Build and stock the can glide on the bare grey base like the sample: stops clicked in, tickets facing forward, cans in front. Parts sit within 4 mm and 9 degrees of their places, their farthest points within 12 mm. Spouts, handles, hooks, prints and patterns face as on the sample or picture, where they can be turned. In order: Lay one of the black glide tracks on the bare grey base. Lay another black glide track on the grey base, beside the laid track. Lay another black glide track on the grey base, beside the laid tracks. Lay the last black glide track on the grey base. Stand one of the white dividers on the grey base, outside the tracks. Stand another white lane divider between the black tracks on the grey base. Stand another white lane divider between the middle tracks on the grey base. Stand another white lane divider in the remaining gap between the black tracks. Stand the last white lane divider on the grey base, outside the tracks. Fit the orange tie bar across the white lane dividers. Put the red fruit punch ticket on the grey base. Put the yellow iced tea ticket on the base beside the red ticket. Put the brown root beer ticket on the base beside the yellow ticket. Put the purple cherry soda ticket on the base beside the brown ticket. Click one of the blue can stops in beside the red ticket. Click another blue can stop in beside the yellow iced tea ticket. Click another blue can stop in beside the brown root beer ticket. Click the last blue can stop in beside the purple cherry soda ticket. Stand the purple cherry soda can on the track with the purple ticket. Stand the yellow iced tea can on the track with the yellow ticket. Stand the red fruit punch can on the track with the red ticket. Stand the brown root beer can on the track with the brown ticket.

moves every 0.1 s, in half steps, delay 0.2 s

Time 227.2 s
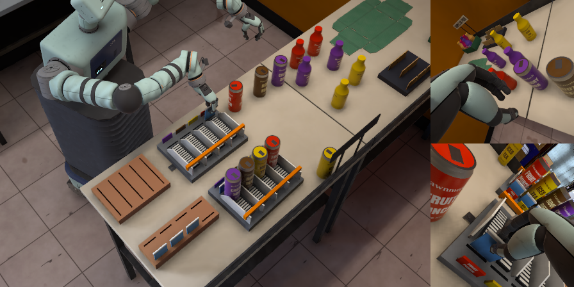C555 R496855538500600500566500425000t513534604i519546605m503546604e431796502 L537824597500600500400500496023t513478604i520443605m505443605e486783667

R496506499502496497500
R497506500
R497506500
R497506500
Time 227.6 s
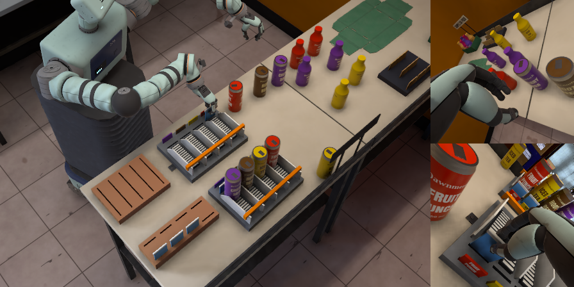C555 R496857538503600502569499427000t513534604i519546605m503546604e430797499 L537824597500600500400500496023t513478604i520443605m505443605e486783667

R497506500
R497506498
R497506498
R497506500
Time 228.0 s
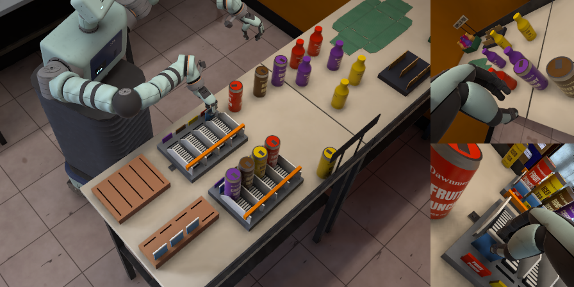C555 R496859538503600502569499427000t513534604i519546605m503546604e430799499 L537824597500600500400500496023t513478604i520443605m505443605e486783667

R497504500
R496504499
hold
R498502499
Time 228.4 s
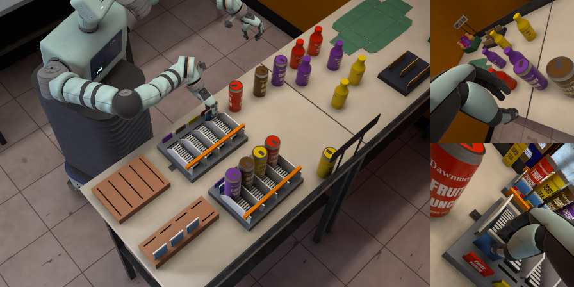C555 R496860538503600502569499427000t513534604i519546605m503546603e430800499 L537824597500600500400500496023t513478604i520443605m505443605e486783667

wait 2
Rt499496499i500504500m500504499
Rt500498499i499504500m500504500
Rt500498499m501504500
Rt501495499i499504500m501504499
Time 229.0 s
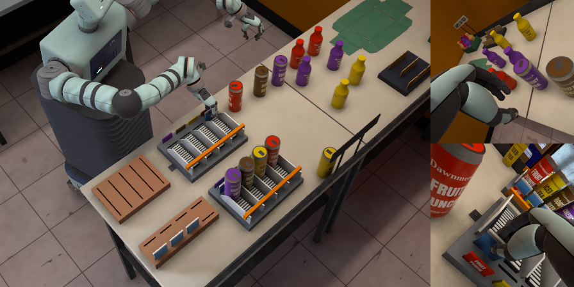C555 R496861538503600502569499427000t513534604i519546605m503546603e430800499 L536824597500600500400500496023t513478604i520443605m505443605e486783667

Rt501493500i501504500m500504500
Rt500490501m499504501
Rt498495501i501503500m499503502
Rt497498501i500502500
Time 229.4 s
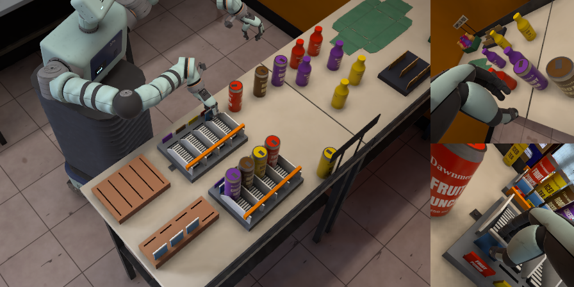C555 R496861538503600502569499427008t514530603i518551605m504550602e430800499 L537824597500600500400500496023t513478604i520443605m505443605e486783667

Rt497501500i499501500m500501501
hold
Rt499501500m500500501
Rm500500501
R497494500t502499500i502501500m502501500
R497480500m502501500
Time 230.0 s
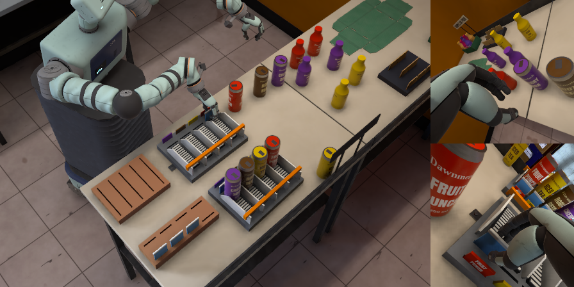C555 R496861538503600502569499427018t511524604i518554605m503554605e430800499 L537824597500600500400500496023t513478604i520443605m505443605e486783667

R497460498
R495440486
R492428471
R486440439
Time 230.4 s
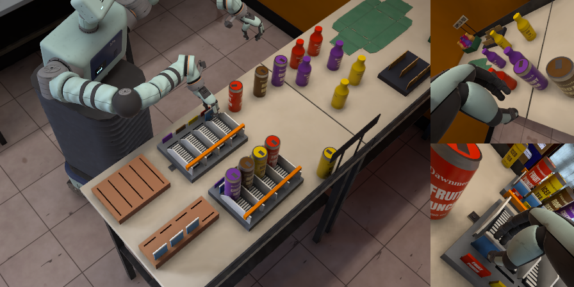C555 R496857538503600502569499427019t512523604i520555605m505555605e430798499 L537824597500600500400500496023t513478604i520443605m505443605e486783667

R485460408499502502500e458498440
R484478392
R484490389
R483492391
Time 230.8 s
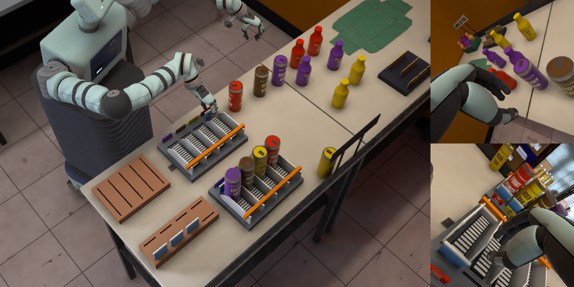C555 R495845525503600502568499427019t512523604i520555605m505555605e423792490 L537824597500600500400500496023t513478604i520443605m505443605e486783667

R482494393499502502500
R482494393
R483494391
R483494391
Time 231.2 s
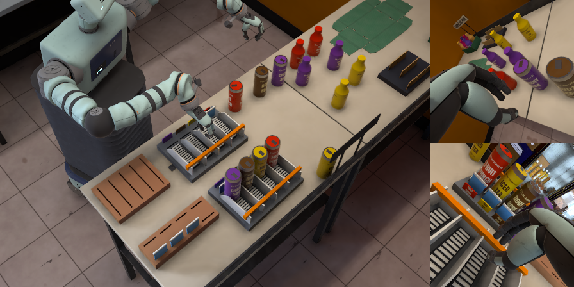C555 R491844501502600502568500426019t512523604i520555605m505555605e411795477 L537824597500600500400500496023t513478604i520443605m505443605e486783667

R483494391497502500500
R482494393
R483494394500502500500
R484494392500502500500
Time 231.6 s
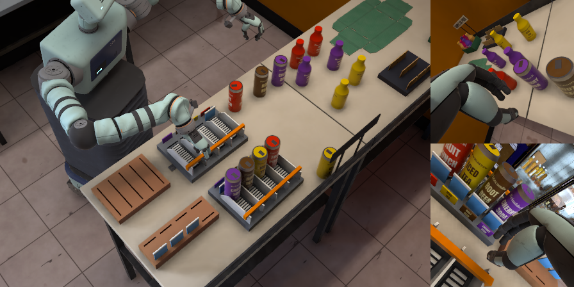C555 R488843477501600501567500426019t512523604i520555605m505555605e400798469 L537824597500600500400500496023t513478604i520443605m505443605e486783667

R483494391
R482494393
R483494394497502500500
R484502397
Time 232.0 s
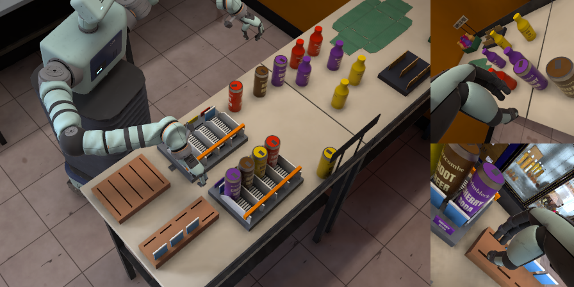C555 R485842452501600501566500425019t512523604i520555605m505555605e393801465 L536824597500600500400500496023t513478604i520443605m505443605e486783667

R484514402
R488530427
R493540454497502500500
R496544479
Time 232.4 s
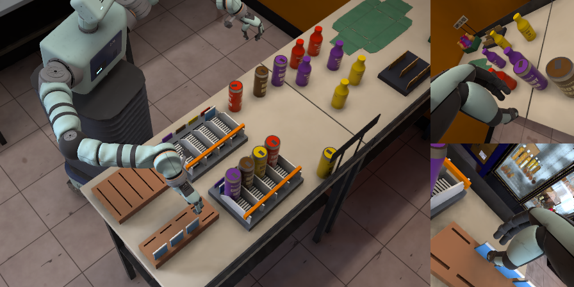C555 R482844429500600501566501425019t512523604i520555605m505555605e393805465 L536824597500600500400500496023t513478604i520443605m505443605e486783667

R497542498
R498536503
R498528503
R499514502
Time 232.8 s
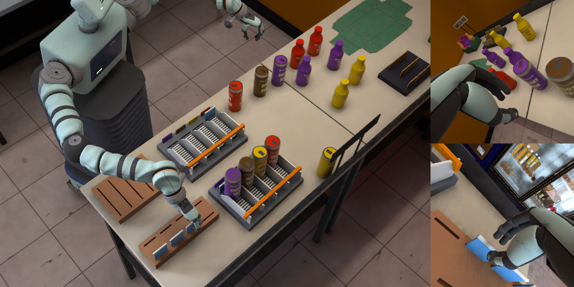C555 R481853422500600500565500424019t512523604i520555605m505555605e394810465 L537824597500600500400500496023t513478604i520443605m505443605e486783667

R499504502
R498498503
hold
Rt501505500i498497500m498496500
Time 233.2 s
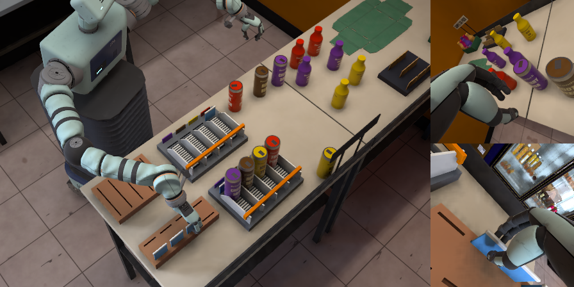C555 R481858422500600500565500424019t512523604i520555605m505555605e395812465 L536824597500600500400500496023t513478604i520443605m505443605e486783667

Rt500505500m498495500
Rt500506500i499496500
Rt501507500i500496500m500494499
Rt501507499i500496500m500494498
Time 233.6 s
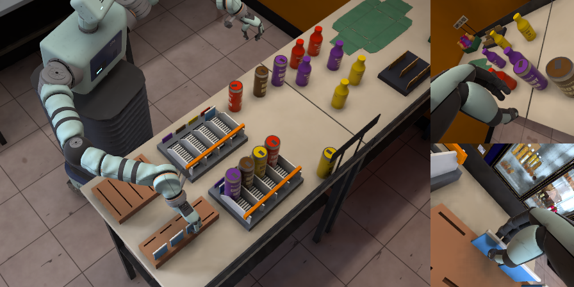C555 R481858422500600500565500424013t513527604i518553605m503552605e394812465 L536824597500600500400500496023t513478604i520443605m505443605e486783667

Rt501508499i500496500m500494498
Rt501506499i499495499m500494498
Rt501509498i499494499
Rt501511497i499493498m501494497
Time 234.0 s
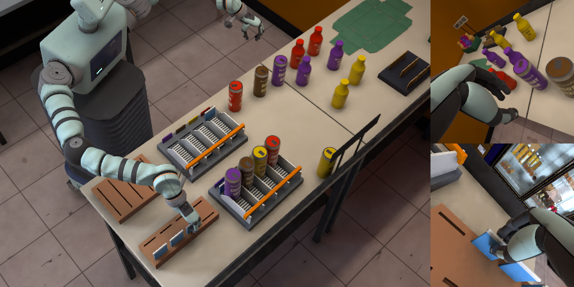C555 R481858422500600500565500424002t513533604i518548605m503547604e394812465 L536824597500600500400500496023t513478604i520443605m505443605e486783667

Rt501513495i500492497m501493496
Rt501514495
Rt501515494
Rm500493496
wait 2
R498498503
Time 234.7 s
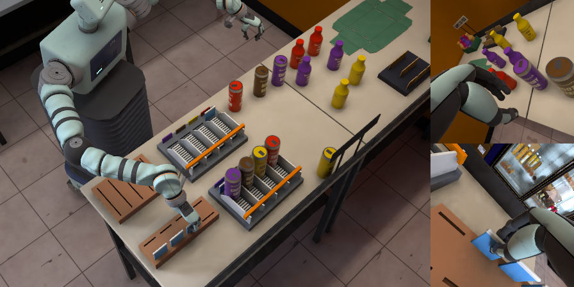C555 R481858422500600500565500424000t514534604i519546605m504546604e394812465 L536824597500600500400500496023t513478604i520443605m505443605e486783667

hold
R498498503
hold
hold
R498480503
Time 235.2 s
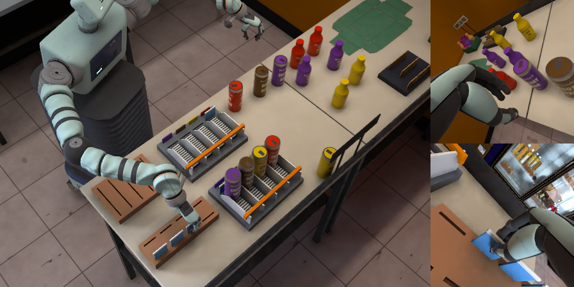C555 R481858423500600500565500424000t513534604i519546605m504546604e394812465 L536824597500600500400500496023t513478604i520443605m505443605e486783667

R498460503e508480503
R500440507e509470505
R497428518
R499438550
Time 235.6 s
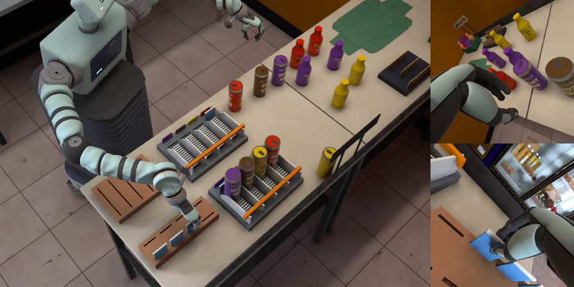C555 R481854423500600500565500424000t514534604i519546605m504545604e394810465 L537824597500600500400500496023t513478604i520443605m505443605e486783667

R501458581
R502476600
R503488608502500501500
R503494611
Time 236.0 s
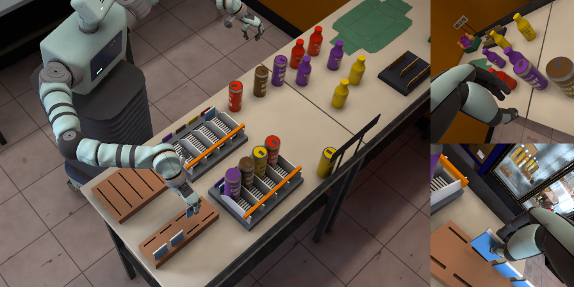C555 R481842433500600499565499424000t514534604i519546605m504545604e392803464 L536823597500600500400500496023t513478604i520443605m505443605e486783667

R502496612
R502494612e523482513
R503494611e529476518
R503494611e537482521
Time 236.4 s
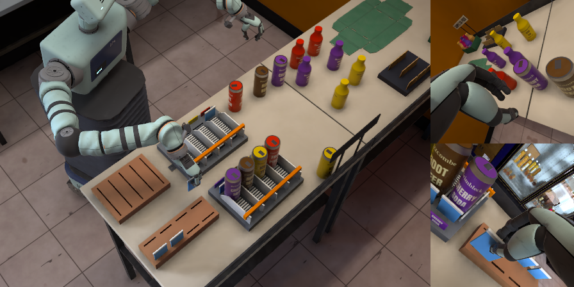C555 R482841457500600499565499424000t514534604i519546605m504545604e392800465 L537824597500600500400500496023t513478604i520443605m505443605e486783667

R503494611e542484524
R503492611502498501500
R502494610
R502494610502500501500
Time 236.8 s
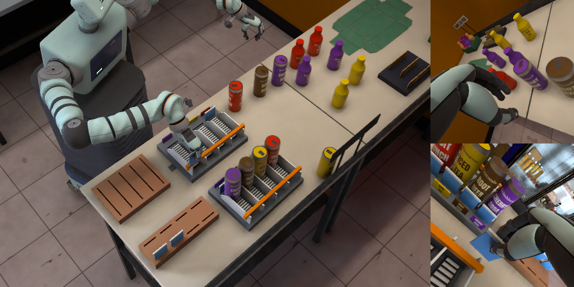C555 R483840481500600500565500424000t514534604i519546605m504545604e398795469 L537823597500600500400500496023t513478604i520443605m505443605e486783667

R502492610
R503494608
R501498607
R501510594
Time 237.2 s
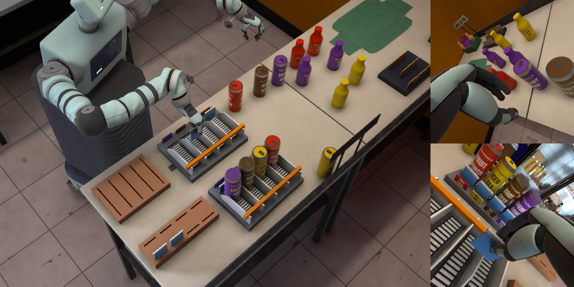C555 R484839506499600500565500424000t514534604i519546605m504545603e409789478 L537824597500600500400500496023t513478604i520443605m505443605e486783667

R500528576502500501500
R499550544
R498562516
R496554502
